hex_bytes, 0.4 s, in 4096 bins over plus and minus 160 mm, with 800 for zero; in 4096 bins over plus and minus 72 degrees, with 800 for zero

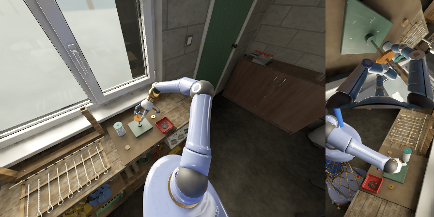R -163 624 494, -51 78 -36, -64 -62 -45, 55, tips 0 28 102, 34 19 147, -34 19 147. Base. Camera 743, 0 73 68, 100 0 0

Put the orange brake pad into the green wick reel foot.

804666A03800800800B7F800800800800800800800800800800800800
